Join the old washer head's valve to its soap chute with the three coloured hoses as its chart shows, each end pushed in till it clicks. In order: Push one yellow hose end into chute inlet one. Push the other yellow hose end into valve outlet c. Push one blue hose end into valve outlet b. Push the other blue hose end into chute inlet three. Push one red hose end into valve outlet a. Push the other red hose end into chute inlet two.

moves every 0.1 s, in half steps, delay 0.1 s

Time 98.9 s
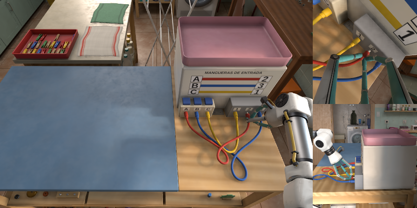C552 R602680370486585550597500526006t500484698i498507695m495501695e562611255

R501496499518514498500
R501496499521516498500
R500496500521518498500
R500496500521516498500
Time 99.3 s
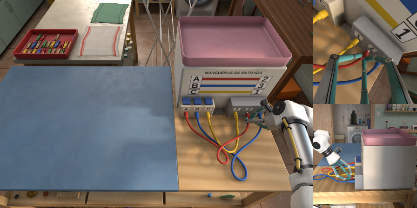C552 R602680371492580560598497518006t500484698i497506695m495500695e562604248

R500496500516512498500
R501496501
hold
hold
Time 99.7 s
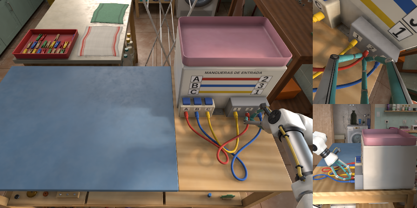C552 R602680371495576565599495513006t500484698i497506695m495500695e562600245

hold
R507494504
R509494505
R510492510
R510492512
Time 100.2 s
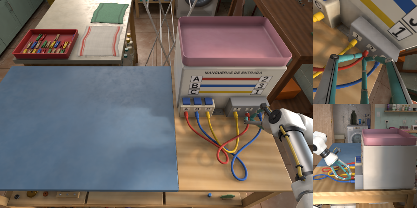C552 R602680371495576565599496513006t500483698i497506695m495500695e562601245

R510490515
R510492515t500538484i472476479m538481477
R510492518
R510492518
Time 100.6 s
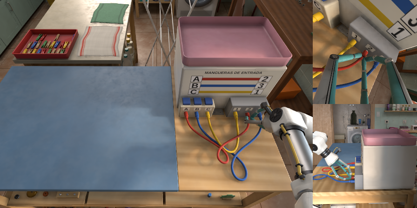C552 R603680371494576564599496514007t500483698i497506695m495500695e562602247

R511492521
R509492522
R508494524
R508492521t500537485i474477481m536482479
